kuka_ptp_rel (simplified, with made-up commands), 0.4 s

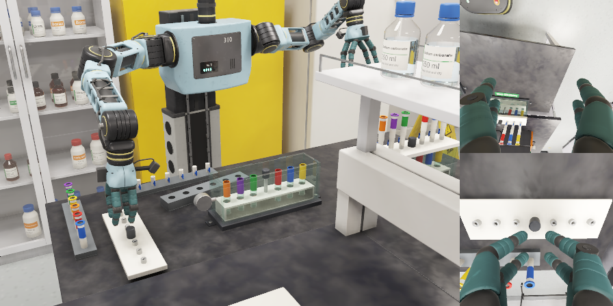R joints 98 58 -119 57 100 -72 4, 530 -531 85, 1 -10 -99, 99 -12 2, 24, tips 19 -20 131, 19 21 131, -19 20 131, -19 -20 131. L joints 127 107 -94 121 93 -107 -75, 341 460 293, 26 0 -97, 0 100 0, 112, tips 19 66 131, 19 -66 131, -19 -66 131, -19 66 131. Torso joints 688. Base. Camera 1462 -810 615, -78 49 -38, 54 84 -3

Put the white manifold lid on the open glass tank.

R: PTP_REL {A1 -0.61, A2 -0.52, A3 0.25, A4 -1.10, A5 0.52, A6 -0.19, A7 -0.57}
R: GRIP(23.8)
L: PTP_REL {A1 -0.01, A2 -0.06, A3 -0.01, A4 -0.01, A5 0.01, A6 0.01, A7 0.05}
